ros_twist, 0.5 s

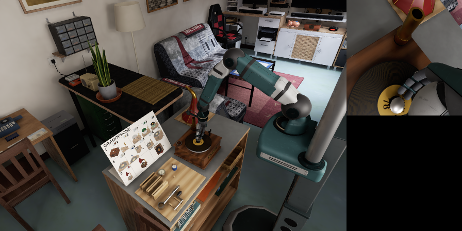R 530 39 155, -9 60 -80, 12 -79 -60, 40, tips 15 19 125, 24 74 125, 7 74 125. Base. Camera -8 891 1107, 52 -60 -60, -79 -61 -7

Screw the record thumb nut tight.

twist: {linear: {x: 0.007, y: 0.008, z: 0.000}, angular: {x: 0.00, y: -0.01, z: 2.11}}
gripper: {position: 0.040}
thumb: {thumb_x: 0.000, thumb_y: 0.000, thumb_z: 0.000}
index: {index_x: 0.000, index_y: 0.000, index_z: 0.000}
middle: {middle_x: 0.000, middle_y: 0.000, middle_z: 0.000}
cmd_vel: {linear: {x: 0.000, y: 0.000}, angular: {z: 0.000}}
